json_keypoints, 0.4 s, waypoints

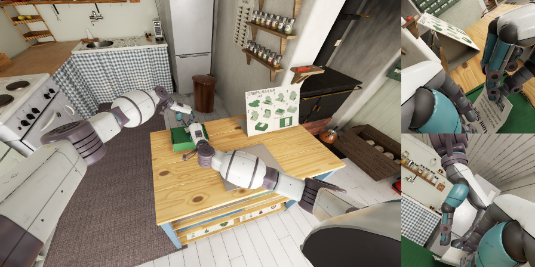R 741 -116 128, 75 0 -66, 66 -3 75, 0, tips 22 52 152, 26 66 154, 9 56 78. L 812 -91 127, 0 -10 -100, -4 99 -10, 5, tips 22 -45 153, 30 -70 154, 6 -71 154. Base. Head -13 45. Camera 106 -18 751, 69 -16 -71, -22 -97 0
{"right": {"points": [651.0, -115.6, 207.5, 734.0, -115.2, 120.2, 747.3, -115.8, 135.2], "thumb": [22.2, 52.4, 151.8], "index": [25.7, 66.3, 153.6], "middle": [8.7, 56.3, 78.2]}, "left": {"points": [811.9, -79.0, 246.6, 811.3, -78.5, 125.9, 812.2, -103.0, 128.3], "thumb": [21.5, -45.4, 152.9], "index": [29.8, -70.1, 154.4], "middle": [5.8, -70.7, 154.4]}, "base": [0.0, 0.0, 0.000], "head": [-0.225, 0.790]}

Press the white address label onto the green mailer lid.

{"right": {"points": [642.8, -117.0, 187.2, 725.7, -116.6, 99.9, 739.0, -117.2, 114.8], "thumb": [27.9, 76.4, 141.8], "index": [31.0, 39.3, 139.5], "middle": [8.7, 56.3, 78.1]}, "left": {"points": [808.8, -102.8, 205.4, 808.8, -102.3, 84.7, 809.7, -126.8, 87.1], "thumb": [21.4, -45.4, 153.0], "index": [29.8, -70.7, 154.6], "middle": [5.8, -70.2, 153.7]}, "base": [-0.1, 0.0, 0.000]}
